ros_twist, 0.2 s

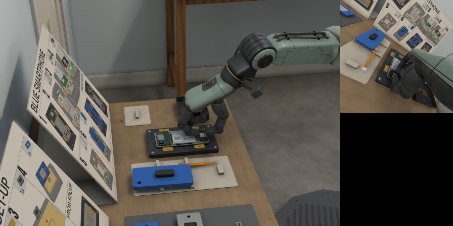R 479 270 20, 3 1 -100, 97 23 3, 6, tips 22 38 129, 24 72 131, 8 53 78, -13 50 70. Base. Camera 336 1304 756, 18 -82 -54, -98 -20 -2

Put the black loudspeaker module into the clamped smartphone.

twist: {linear: {x: 0.000, y: 0.000, z: 0.000}, angular: {x: 0.00, y: 0.00, z: 0.00}}
gripper: {position: 0.004}
thumb: {thumb_x: -0.002, thumb_y: -0.015, thumb_z: 0.007}
index: {index_x: 0.000, index_y: 0.012, index_z: 0.006}
middle: {middle_x: 0.000, middle_y: 0.000, middle_z: 0.000}
ring: {ring_x: 0.000, ring_y: 0.006, ring_z: -0.002}
cmd_vel: {linear: {x: 0.000, y: 0.000}, angular: {z: 0.00}}
